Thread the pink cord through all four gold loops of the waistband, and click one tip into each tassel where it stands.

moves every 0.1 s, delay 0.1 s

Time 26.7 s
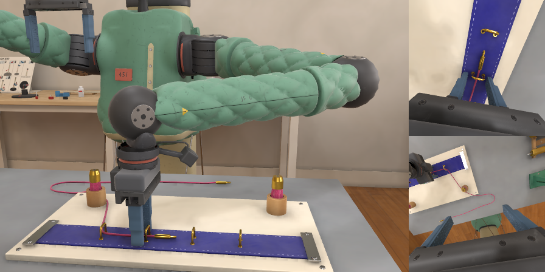C513 R427500446500600500402500518110e311460493 L474579397500600499488499401040e583515462

L513498499
hold
hold
hold
hold
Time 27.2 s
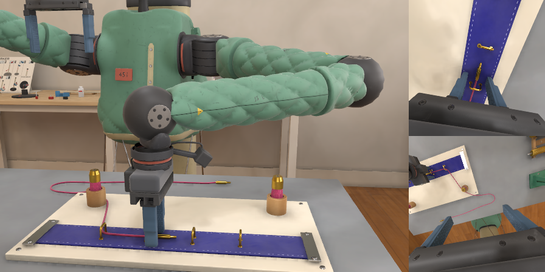C513 R427500446500600500402500518110e311460493 L478579397500600499488499401040e586515463

L500498501500500500460
hold
hold
hold
hold
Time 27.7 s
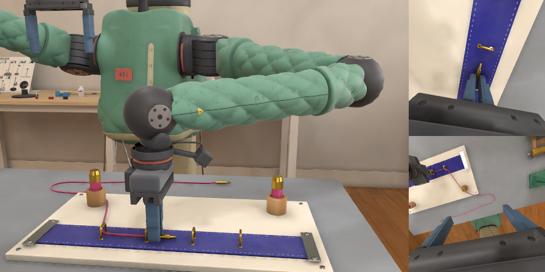C513 R427500446500600500402500518110e311460493 L478579397500600499488499401007e586515464

hold
L500498501
L505498500
L512498499
L522499498e508499506
L526498498
L524498498
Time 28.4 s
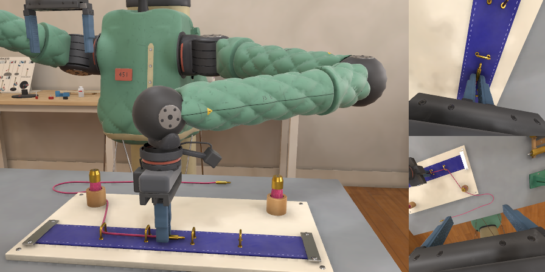C513 R427500446500600500402500518110e311460493 L485579396500600500488500401007e591514467

L516499499
L508498500500500499500
L502498501
hold
hold
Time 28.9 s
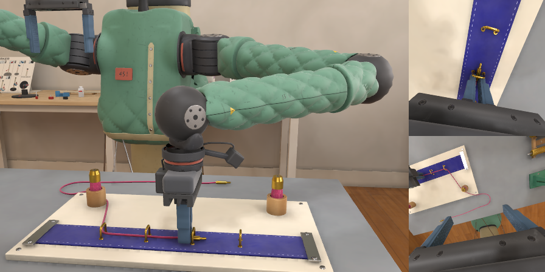C513 R427500446500600500402500518110e311460493 L491579395500600500488500401007e593514469

L500498501500500500533
hold
hold
hold
hold
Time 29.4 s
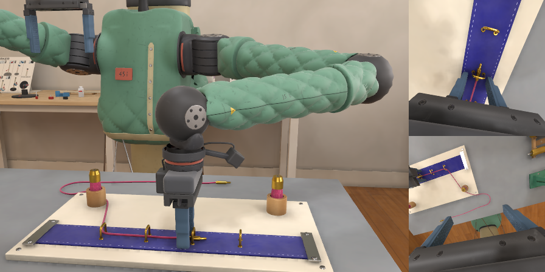C513 R427500446500600500402500518110e311460493 L492579395500600500488500401040e594514469

hold
L500498501
L506498500
L512498499
L515498499
L514498499
L509498500
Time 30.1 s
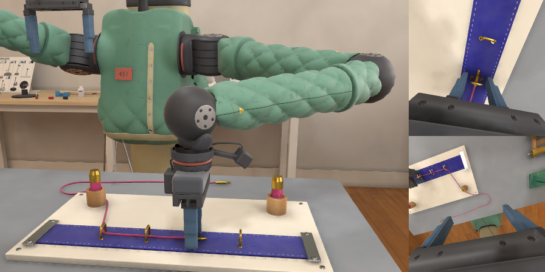C513 R427500446500600500402500518110e311460493 L497579394500600500488500401040e597514472

hold
hold
hold
L499498501500500500460
hold
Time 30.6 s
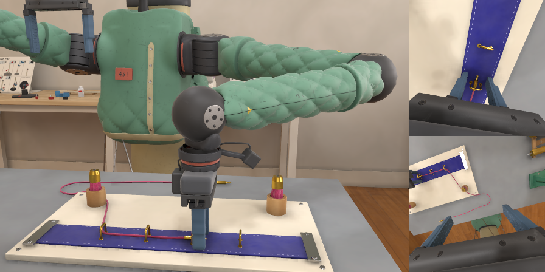C513 R427500446500600500402500518110e311460493 L498579394500600500488500401040e597514473

hold
hold
L501499500
L506499500
L513499499
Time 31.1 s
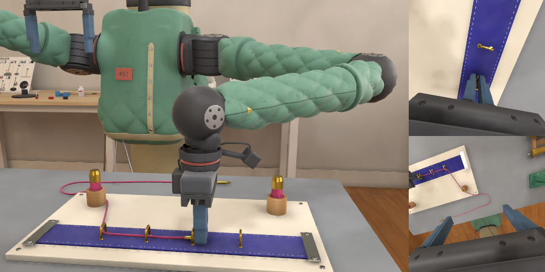C513 R427500446500600500402500518110e311460493 L499579394500600500488500401007e598514473

L521499498e507498506
L527498498
L523498498500499500500
L516498499
L508498500
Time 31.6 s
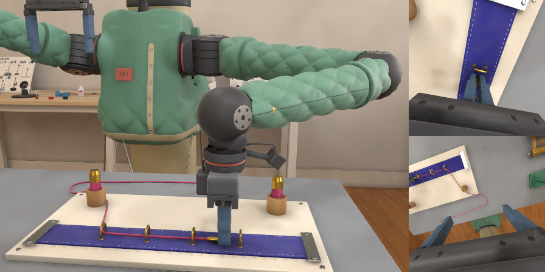C513 R427500446500600500402500518110e311460493 L510579393500600500489500401007e603513478

hold
hold
hold
L499498501500500500513
hold
hold
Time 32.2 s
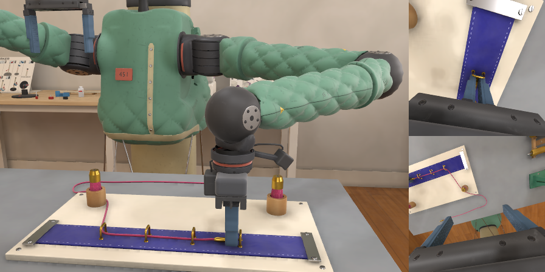C513 R427500446500600500402500518110e311460493 L511579393500600500489500401007e604513479

hold
hold
L494498502
L486498503
L477498503
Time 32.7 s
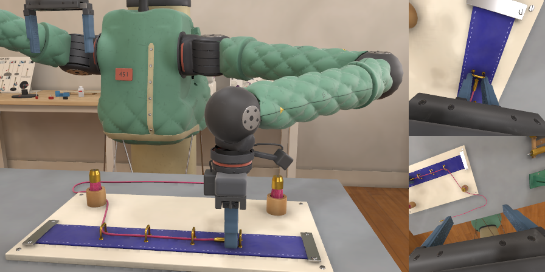C513 R427500446500600500402500518110e311460493 L510579393500600500489500401020e602513477

L473498504
L476498504500501500500
L483498503e486502488
L491498502e491500492
hold
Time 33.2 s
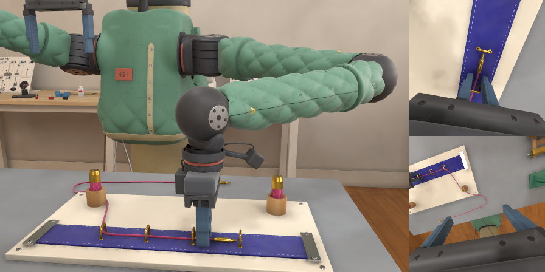C513 R427500446500600500402500518110e311460493 L498579394500600500488500401020e597514473

hold
hold
L500498501500500500480
hold
hold
L499499501
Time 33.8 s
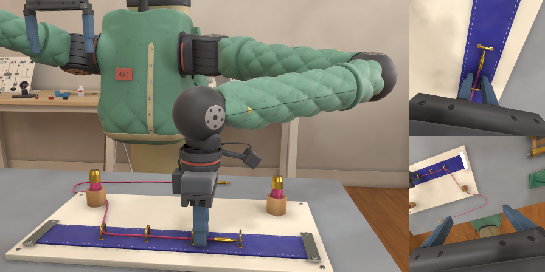C513 R427500446500600500402500518110e311460493 L498579394500600500488500401003e597514473

L500499501
L505498500
L512498499
L521498498
L526498498
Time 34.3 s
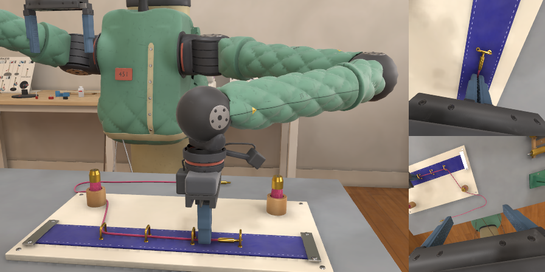C513 R427500446500600500402500518110e311460493 L502579394500600500488500401003e600514475

L524498498
L517498499
L508499500
hold
hold
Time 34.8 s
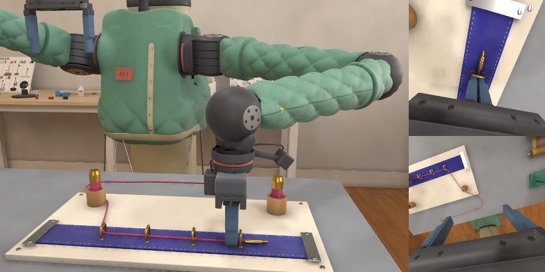C513 R427500446500600500402500518110e310460493 L511579392500600500488500401003e604514479

hold
L499498501500500500537
hold
hold
hold
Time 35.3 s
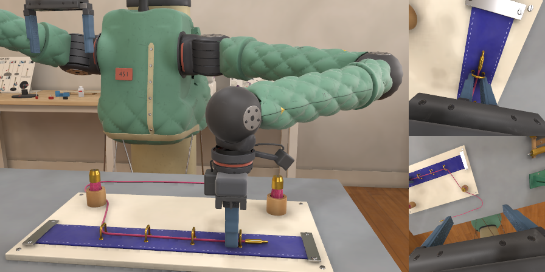C513 R427500446500600500402500518110e311460493 L511579392500600500488500401037e604514479

hold
hold
L500498501
L503498501499500496500
L507498500499500492500e492497492
L509497500498500488500e489495489
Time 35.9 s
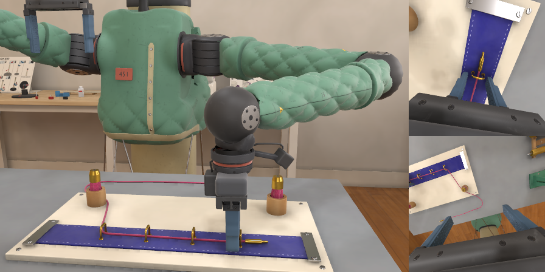C513 R427500446500600500402500518110e310460493 L513579392505600500488500401040e603513478

L511496499498499485500e487496487
L511497500498500484500e487496487
L511497500498500484500
L510498500498500486500
L508498500498500489500
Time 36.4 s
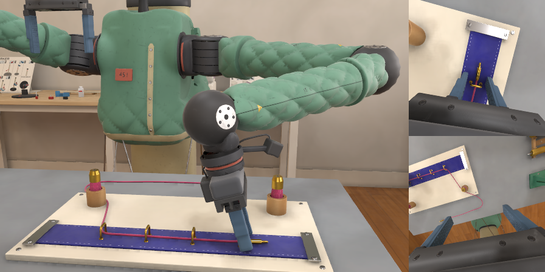C513 R427500446500600500402500518110e311460493 L518578392532595496488500401040e598509473

hold
L502499500500500498500
hold
hold
R499499501500500500460 L499499501500500499460
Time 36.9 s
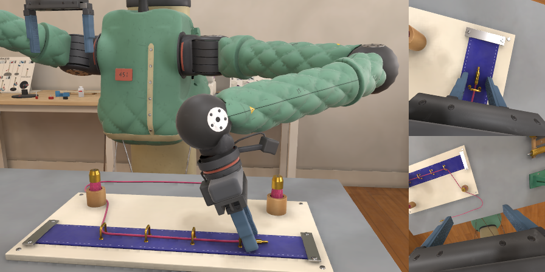C513 R427500446500600500402500518110e311460493 L520578391537593496488500401040e598509472

R499499501500500500460
R499498501500500500460 L499499501500500500500
R499498502500500500460
R499498502500500500460
R499499502499500500466
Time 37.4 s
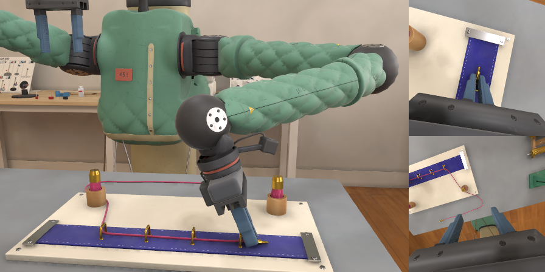C513 R427500446500600501402499518041e311460493 L520578391537593495488500401007e597509472

hold
hold
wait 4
L501498501
L507495501
R501498502 L516489500500500501500
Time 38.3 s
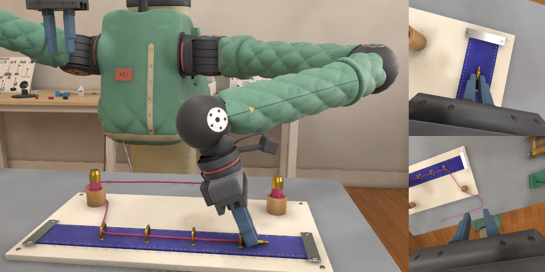C513 R427501446499600500402500518028e311460493 L521578391537593496488500401007e598509473

R508498504501502499500 L529478501501501504500
R518499508502505499500 L538470503503501509500e526490525
R533502513503509499500 L540465505505502517500
R545505517503514499500e533495479 L536464507507504523500
R552510520504520498500e538493478 L531466509508505526500
